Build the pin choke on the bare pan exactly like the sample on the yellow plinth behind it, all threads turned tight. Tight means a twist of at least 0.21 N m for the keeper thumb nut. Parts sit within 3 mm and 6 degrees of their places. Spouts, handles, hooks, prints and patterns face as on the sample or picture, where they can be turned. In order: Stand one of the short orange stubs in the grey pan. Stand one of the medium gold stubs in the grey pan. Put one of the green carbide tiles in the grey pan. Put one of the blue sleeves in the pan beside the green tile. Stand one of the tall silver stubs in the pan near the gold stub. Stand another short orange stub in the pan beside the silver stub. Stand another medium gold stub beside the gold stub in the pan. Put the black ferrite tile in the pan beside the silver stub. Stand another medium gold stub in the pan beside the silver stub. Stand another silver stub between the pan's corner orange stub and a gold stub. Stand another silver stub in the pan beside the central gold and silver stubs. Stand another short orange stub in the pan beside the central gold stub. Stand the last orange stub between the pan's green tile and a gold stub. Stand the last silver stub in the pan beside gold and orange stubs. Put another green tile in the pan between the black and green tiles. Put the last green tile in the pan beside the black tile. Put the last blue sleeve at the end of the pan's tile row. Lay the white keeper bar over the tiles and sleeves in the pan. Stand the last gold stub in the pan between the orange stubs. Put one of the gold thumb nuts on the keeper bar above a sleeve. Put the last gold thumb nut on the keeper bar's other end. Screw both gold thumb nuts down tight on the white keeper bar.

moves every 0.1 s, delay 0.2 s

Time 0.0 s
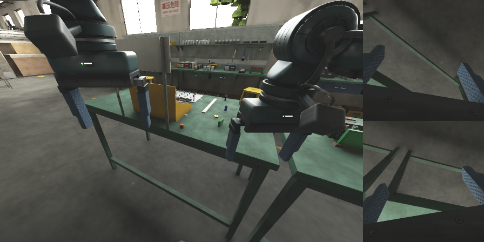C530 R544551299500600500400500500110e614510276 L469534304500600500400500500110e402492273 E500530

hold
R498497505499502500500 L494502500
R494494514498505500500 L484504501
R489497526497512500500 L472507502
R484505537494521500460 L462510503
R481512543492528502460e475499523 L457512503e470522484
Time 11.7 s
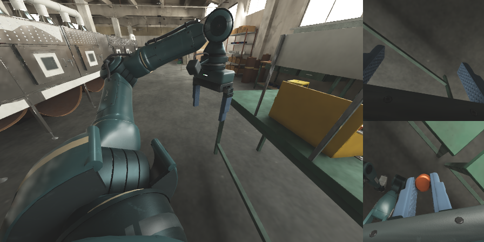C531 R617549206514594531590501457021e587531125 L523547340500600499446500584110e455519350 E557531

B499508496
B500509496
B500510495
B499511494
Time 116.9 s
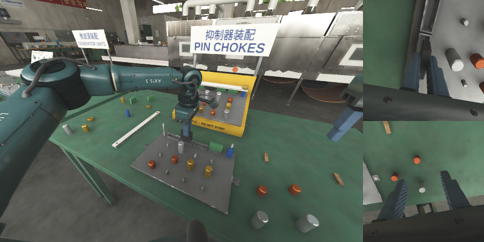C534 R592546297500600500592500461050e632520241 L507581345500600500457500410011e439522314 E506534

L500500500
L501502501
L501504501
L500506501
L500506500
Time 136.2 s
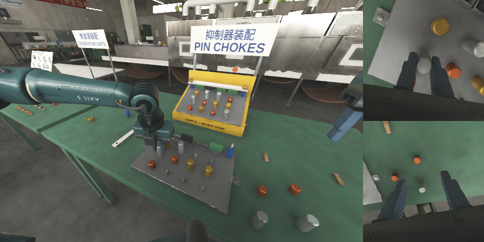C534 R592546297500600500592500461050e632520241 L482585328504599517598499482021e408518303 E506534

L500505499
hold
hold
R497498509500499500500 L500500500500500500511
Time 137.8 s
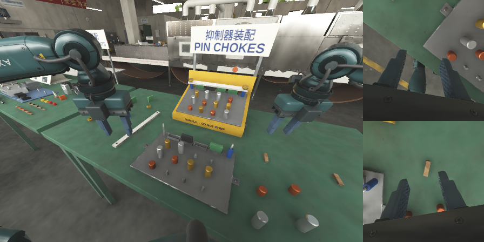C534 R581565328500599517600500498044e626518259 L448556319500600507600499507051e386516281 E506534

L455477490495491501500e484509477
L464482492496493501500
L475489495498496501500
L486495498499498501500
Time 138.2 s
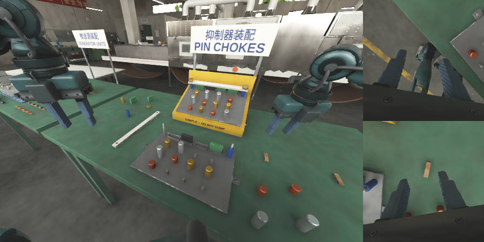C534 R581565328500599517600500498044e626518259 L431547315500600501598500517051e378520271 E506534

hold
hold
L501500500500500500500
L500500500
B500502496
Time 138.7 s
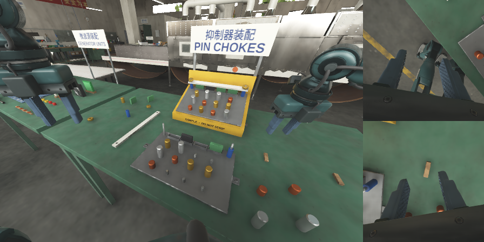C534 R581565328500599517600500498044e626518259 L428546315500600500598500519051e377521270 E506534

B499507489
L500500500 B499512481
B499516473
B499521466
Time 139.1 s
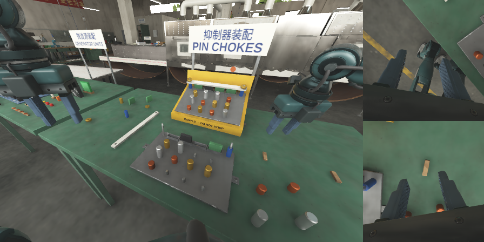C534 R581565328500599517600500498044e626518259 L428546315500600500598500519051e377521270 E506534

B499525460
B499528454
B499530449
B499533446
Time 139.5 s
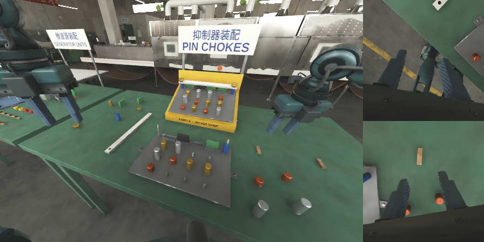C534 R581564328500599517600500498044e626518259 L428546315500600500598500519051e377521270 E506534

B499535442
B499536440
B499536440
B499537439
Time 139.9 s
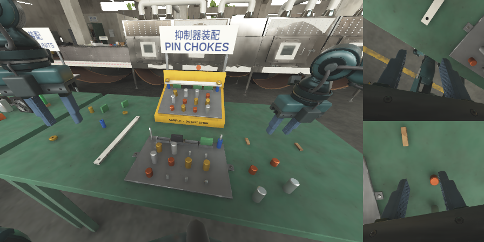C534 R581564328500599517600500498044e626518259 L428546315500600500598500519051e377521270 E506534

B499536441
B498535443
B498532447
B499529450
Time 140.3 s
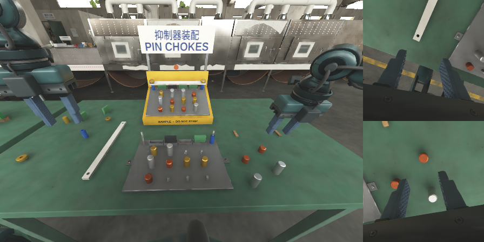C534 R581565328500599517600500498044e627518262 L428546315500600500598500519051e378521267 E506534

B499527455
B499523462
B499520468
B499515475
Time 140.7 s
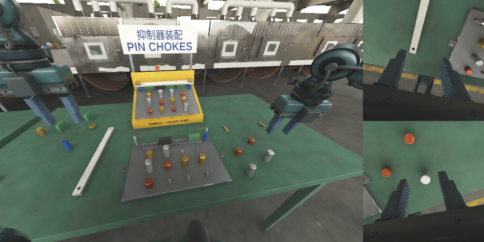C534 R581564328500599517600500498044e626518259 L428546315500600500598500519051e377521270 E506534

B499510483
B500505491
hold
hold
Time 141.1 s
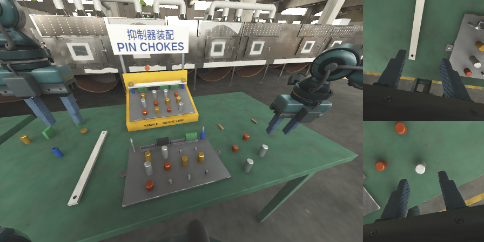C534 R581564328500599517600500498044e626518259 L428546315500600500598500519051e377521270 E506534

hold
hold
hold
E506502
E527509
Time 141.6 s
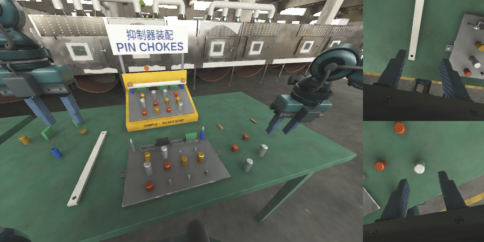C534 R581565328500599517600500498044e626518259 L428546315500600500598500519051e377521270 E506534

E552517
E566522
E558519
hold
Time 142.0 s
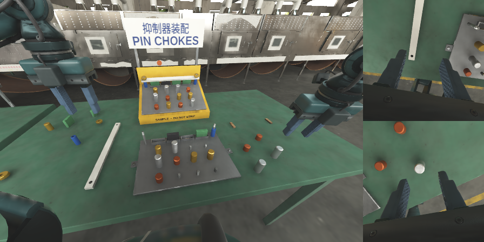C538 R597563314503599517598500481044e629517238 L444545327500600500600500502051e386520291 E516538

hold
hold
hold
hold
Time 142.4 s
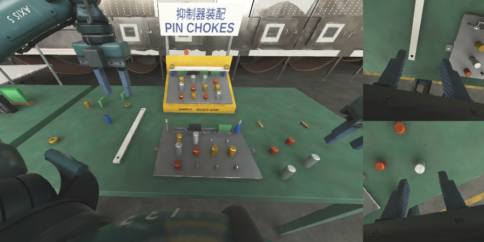C540 R607563302505599516595500469044e629516223 L456544333500600500599500490051e394519305 E523540

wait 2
R497496502
R495496503
R494513503500499500500
R496531503501498500500
R498532501
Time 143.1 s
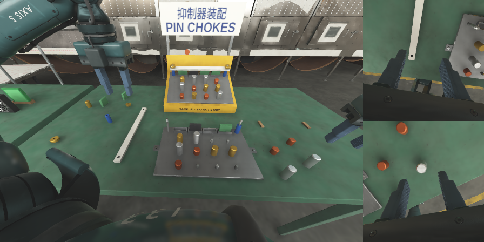C540 R605562303505599516595500469044e629516224 L456544333500600500599500490051e395519305 E523540

R499524500
R500512500
R500504500
hold
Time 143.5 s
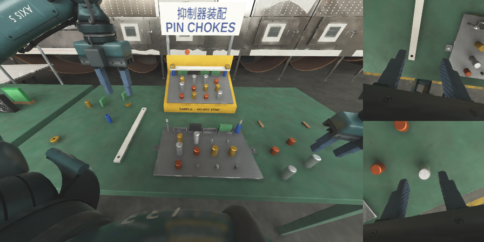C540 R604574303505598517596500471044e630520224 L456544333500600500599500490051e395519305 E523540

hold
R500508501499499500492
R500516502
R501520501500500501500
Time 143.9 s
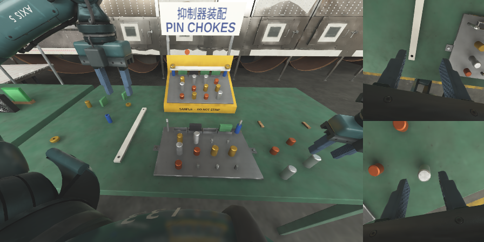C540 R604576303505598517596500471040e630520225 L456544334500600500599500490051e395519305 E523540

R500520500
R500516500e500502502
R500510500
R500504500
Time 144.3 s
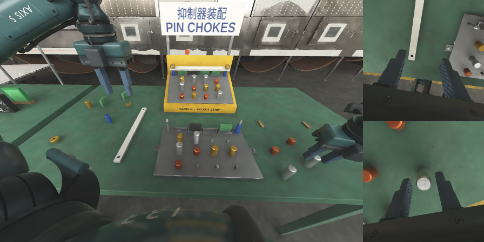C540 R605585304504599516596501471036e631523226 L456544333500600500599500490051e395519305 E523540

hold
hold
R500500500500500500464
hold
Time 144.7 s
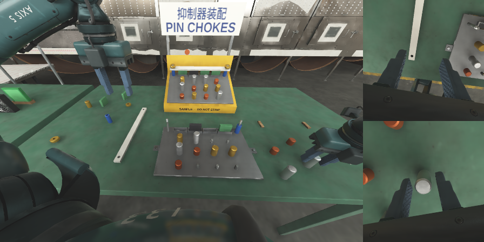C540 R605585304504599517596501471036e631523226 L456544333500600500599500490051e395519305 E523540

hold
hold
hold
hold
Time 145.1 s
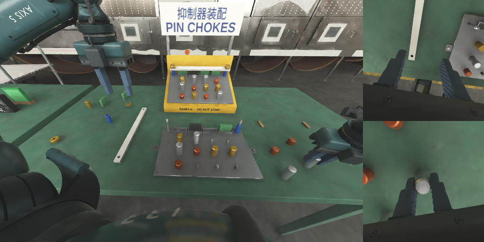C540 R605585304504599517596501471021e631523226 L456544333500600500599500490051e395519305 E523540

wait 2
R499489501
R495478502500499500500
R484472505500498500500
R472472509500497500500
R461480512500496499500
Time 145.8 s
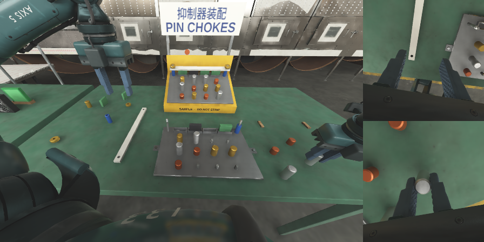C540 R603579304504599517596501472021e630520227 L456544334500600500599500490051e394519305 E523540

R455490514500495500500e484483531
R451496515500495500500
R451499515500495500500
R451501514500494500500
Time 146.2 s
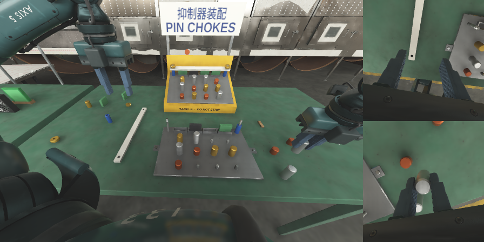C540 R585572310504599517598500478021e623513240 L456544333500600500599500490051e395519305 E523540

R452501515500494501500
R452501515500495501500e473492533
R452501515500495500500e470492532
R452500515501495500500e469495531
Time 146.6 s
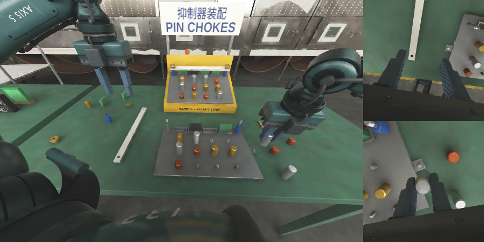C540 R563572316502599516599500487021e613509256 L456544333500600500599500490051e395519305 E523540

R452501514501495500500e467497530
R454504514500496500500e466499527
R459507513500497500500
R470510509500498501500
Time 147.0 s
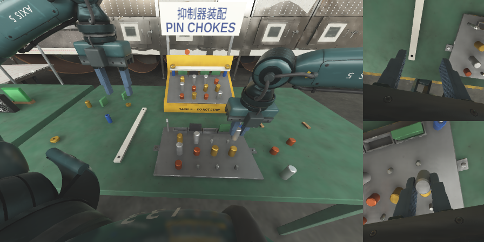C540 R542573323501599517600500494021e598508269 L456544333500600500599500490051e395520305 E523540

R483512505
R494508502
hold
hold
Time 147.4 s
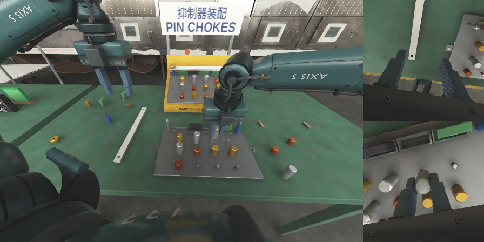C540 R530577326500599516600501496021e591510274 L456544333500600500599500490051e395519305 E523540

R500500500
hold
R500501500
R500503500
R499505500
R499505500
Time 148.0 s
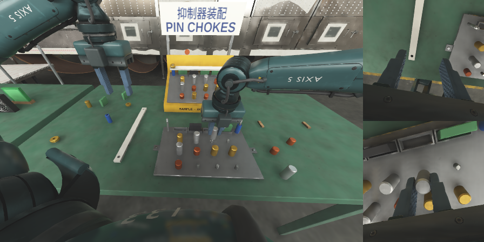C540 R530577326500599516600501496021e591510275 L456544333500600500599500490051e395519305 E523540

R500505500
R500505500
R500505500
R500506500
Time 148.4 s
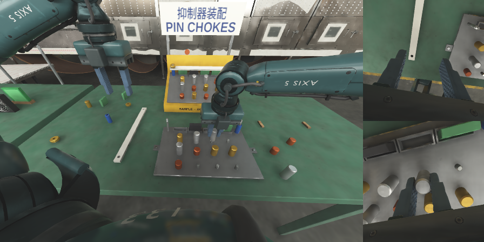C540 R530580326500599516600501496021e591511275 L456544333500600500599500490051e395519305 E523540

R500506500
R500506500
R500505500
R500503500
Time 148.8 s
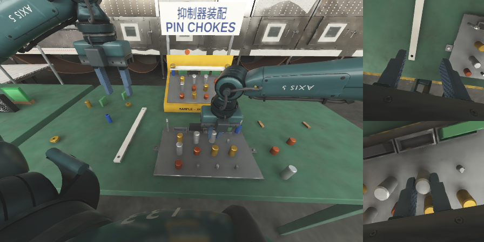C540 R530582326500599516600501496021e591512276 L456544333500600500599500490051e395519305 E523540

hold
hold
R500501500500499500511
hold
R500501500500500500500
